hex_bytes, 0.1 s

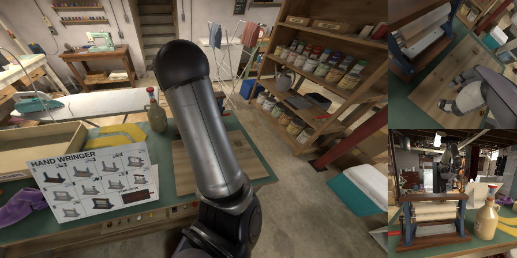R -68 447 503, -43 90 9, 89 41 19, 17, tips 13 19 104, 13 60 105, 6 37 62, -8 34 55. Base. Head -56 46. Camera 682, 0 72 70, 100 0 0

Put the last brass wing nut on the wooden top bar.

76384F8127C680C8E1C86800800800800800800800800800800800800800800800800800
